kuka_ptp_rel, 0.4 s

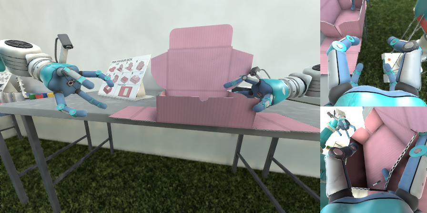R joints 52 52 -36 87 -48 62 -71, 524 -139 54, -1 96 -29, 2 -29 -96, 71, tips 0 -48 123, 100 0 105, 0 37 122, -96 0 108. L joints 41 86 -37 118 -33 51 -119, 395 212 77, -1 -91 -42, -70 -30 64, 79, tips 0 46 123, 46 0 123, 0 -46 123, -46 0 123. Torso joints 262. Base. Head 10 14. Camera 171 17 118, 95 17 -25, 18 -98 0

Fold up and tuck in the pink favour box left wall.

R: PTP_REL {A1 -0.44, A2 -0.03, A3 0.44, A4 0.26, A5 0.36, A6 -0.10, A7 -0.50}
R: GRIP(87.5)
L: PTP_REL {A1 -3.93, A2 -6.68, A3 -3.68, A4 -6.03, A5 -0.87, A6 -0.29, A7 -9.04}
L: GRIP(45.0)
L: SET_thumb({thumb_x 0.0, thumb_y -13.1, thumb_z -1.9})
L: SET_index({index_x -17.1, index_y 0.0, index_z -2.9})
L: SET_middle({middle_x 0.0, middle_y 17.1, middle_z -2.9})
L: SET_ring({ring_x 17.1, ring_y 0.0, ring_z -2.9})
